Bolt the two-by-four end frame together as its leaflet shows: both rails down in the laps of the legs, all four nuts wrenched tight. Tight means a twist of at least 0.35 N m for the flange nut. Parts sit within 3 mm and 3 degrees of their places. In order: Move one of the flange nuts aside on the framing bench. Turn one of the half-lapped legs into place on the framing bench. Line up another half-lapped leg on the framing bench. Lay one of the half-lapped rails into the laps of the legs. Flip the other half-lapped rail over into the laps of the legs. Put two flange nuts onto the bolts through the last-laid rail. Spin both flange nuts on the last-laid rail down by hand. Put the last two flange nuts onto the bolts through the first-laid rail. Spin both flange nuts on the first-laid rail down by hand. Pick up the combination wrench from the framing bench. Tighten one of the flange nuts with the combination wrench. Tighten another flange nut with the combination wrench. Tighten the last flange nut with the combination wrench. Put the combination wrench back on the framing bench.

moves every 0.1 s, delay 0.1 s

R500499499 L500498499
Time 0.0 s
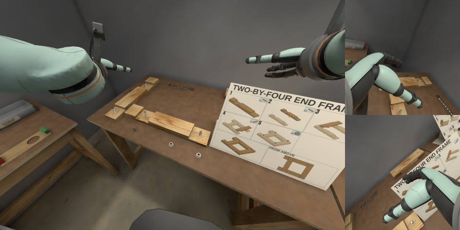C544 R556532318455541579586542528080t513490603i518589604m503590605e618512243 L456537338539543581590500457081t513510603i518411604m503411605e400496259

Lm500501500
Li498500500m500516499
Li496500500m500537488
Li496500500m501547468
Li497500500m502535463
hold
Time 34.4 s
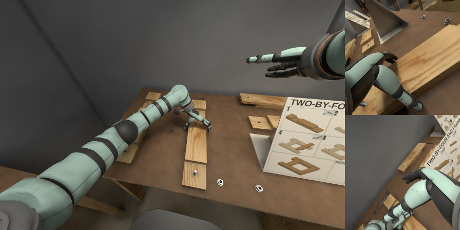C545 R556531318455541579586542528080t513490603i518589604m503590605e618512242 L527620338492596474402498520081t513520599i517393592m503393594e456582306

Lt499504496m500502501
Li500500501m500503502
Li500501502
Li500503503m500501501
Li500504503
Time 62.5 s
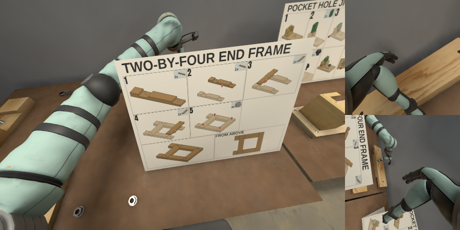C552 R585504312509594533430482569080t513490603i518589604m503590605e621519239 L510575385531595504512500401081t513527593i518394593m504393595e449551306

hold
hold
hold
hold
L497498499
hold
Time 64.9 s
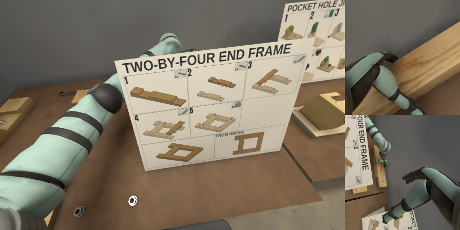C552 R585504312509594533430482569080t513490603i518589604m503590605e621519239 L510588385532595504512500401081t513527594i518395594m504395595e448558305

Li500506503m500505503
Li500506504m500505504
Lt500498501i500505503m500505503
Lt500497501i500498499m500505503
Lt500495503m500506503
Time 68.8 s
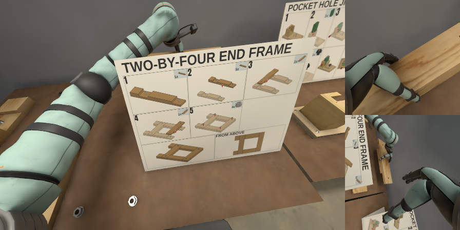C552 R585504312509594533430482569080t513490603i518589604m503590605e621519239 L508568379532595504512500401081t513502605i517405599m503405602e443549306

B489515525
B482524541
B477531554
B473535562
Lt500467499 B473535563
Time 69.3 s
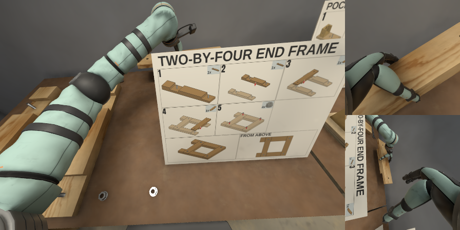C553 R584504311508594533430482569080t513490603i518589604m503590605e619519238 L507568379531595504512500401081t513502605i517405599m503405602e441549306

B476532557
B480527547
B486519532
B494508515
hold
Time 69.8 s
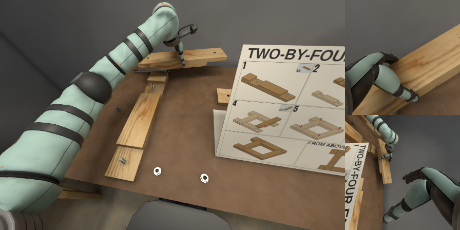C552 R586503312509594533430483569080t513490603i518589604m503590605e623519239 L509568379532595504512500401081t511502605i517405599m503405602e445549307

hold
hold
hold
hold
hold
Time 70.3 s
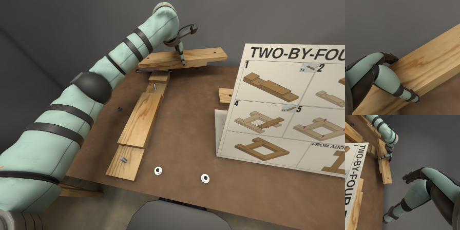C553 R585504312508594533430482569080t513490603i518589604m503590605e620519238 L508568379531595504512500401081t511502605i517405599m503405602e442549306

hold
hold
hold
hold
Le500494500
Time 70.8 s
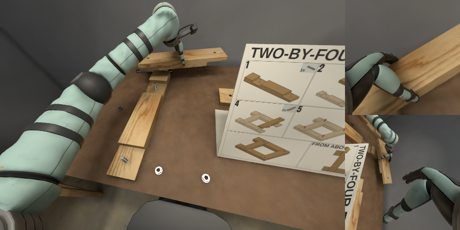C552 R585504312509594533430482569080t513490603i518589604m503590605e621519239 L508568379532595504512500401081t511502605i517405599m503405602e443549306

Lt503467499m500516502e497486500
Le496482500
Le498483500
hold
hold
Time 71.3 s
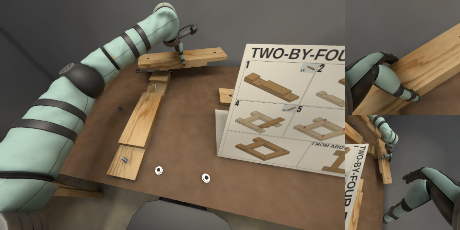C552 R585504312509594533430482569080t513490603i518589604m503590605e621519239 L508568379532595504512500401081t512502605i517405599m503405602e440543306

hold
L495495497
L490492495500501500500
L483488493500502500500e484496498
L475485491500503500500e477495497
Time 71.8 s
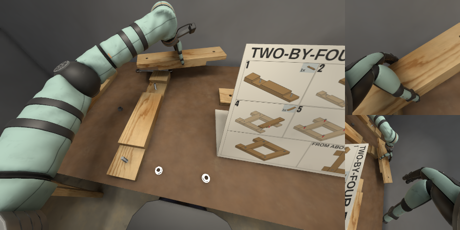C552 R585504312509594533430482569080t513490603i518589604m503590605e621519239 L506567379532595503511500401081t513502605i517405599m503405602e438542306

L467482489500504499500e469496495
L460481487500505499500e464496493
L456483486499506500500
L455485486499506500500t501468499i500520505m501517502
L455488485499506499500
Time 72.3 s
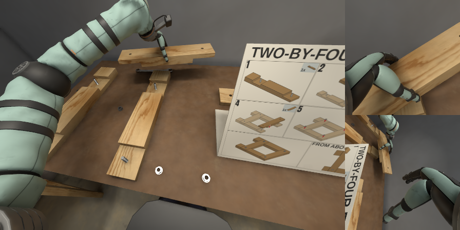C552 R585504312509594533430482569080t513490603i518589604m503590605e621519239 L488559373533595501503500400081t513502605i517405599m503405602e419539302

L454492485499506499500
L454497485499505500500
L455500485499505500500
L455504485499506500500
L456508486499506500500
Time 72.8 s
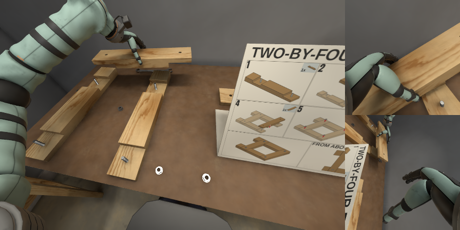C552 R585504312509594533430482569080t513490603i518589604m503590605e621519239 L464558365533594496493499400081t512502605i518405600m503405602e398540292

L458512487499505500500
L461515487499505500500
L467518489500504500500
L475519491500503500500
L485517494
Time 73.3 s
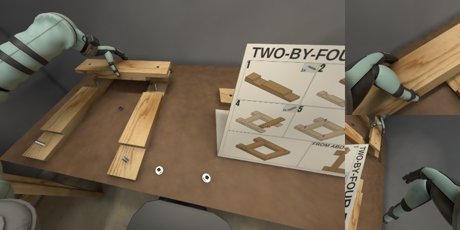C552 R585504312509594533430482569080t513490603i518589604m503590605e621519239 L442567359533594492483498401081t512502605i518405600m503405602e384541278

L492514496
L497509498500501500500
L499504499
L500500498
hold
